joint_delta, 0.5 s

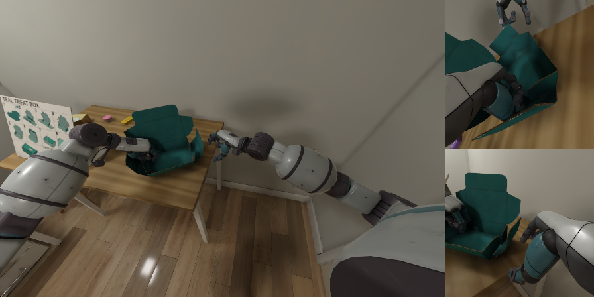R joints 35 51 -22 123 32 -42 54, 671 -188 67, 30 50 -81, 94 -2 33, 47, tips 22 12 153, 22 104 154, 8 54 93. L joints 73 36 -46 91 76 -70 -53, 779 115 33, 23 1 -97, -8 100 0, 0, tips 28 -68 137, 34 -86 153, 8 -55 92. Torso joints 449. Base. Head -24 46. Camera 203 -33 586, 64 -28 -72, -40 -91 0

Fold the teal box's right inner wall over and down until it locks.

R480437494507426547511499t500501500m500500501 L501496496488501495498500t500493496i500508498m500501502 B500500500
